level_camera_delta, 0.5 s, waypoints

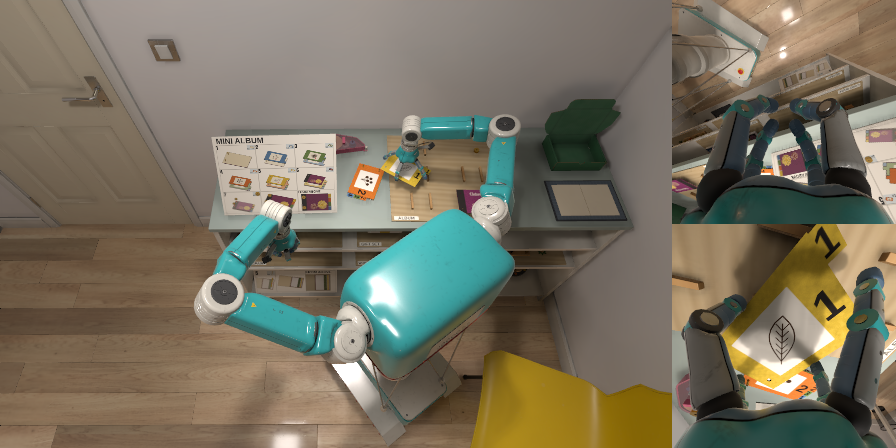R 253 1268 1000, 1 100 1, -56 1 -83, 102, tips 0 -57 123, 87 0 116, 0 58 123, -86 0 115. L -166 1164 591, 1 100 -1, -93 0 -36, 22, tips 0 18 123, 18 0 123, 0 -18 123, -18 0 123. Base. Camera 1327, -1 86 51, 100 1 0

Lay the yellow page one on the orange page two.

R436500490500568500486t500504500i500500500m500494501r500500500 L500500500t500500500i500500500m500500500r500500500
